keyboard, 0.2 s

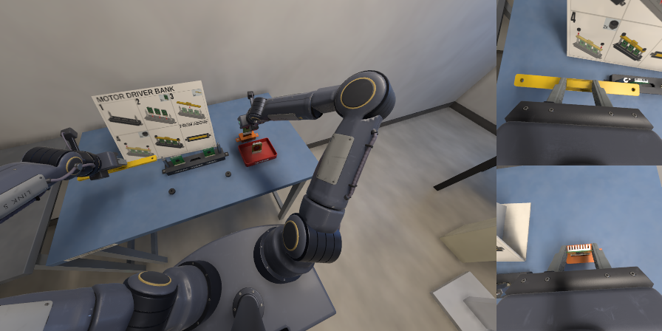R -4 555 608, -20 81 56, 94 0 34, 47. L -473 486 329, -20 82 54, 94 0 34, 49. Base. Camera 646, 0 83 56, 100 0 0

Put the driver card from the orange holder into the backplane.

R> a4 r36 s3 x10 L> x10
